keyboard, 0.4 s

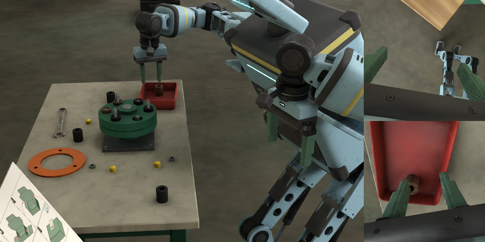R -124 733 1848, 0 100 0, -95 0 -30, 48. L 216 567 1021, 0 100 0, -43 0 90, 110. Base. Camera 817, -1 44 90, 100 2 0

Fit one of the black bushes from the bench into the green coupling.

R> a54 r4 s76
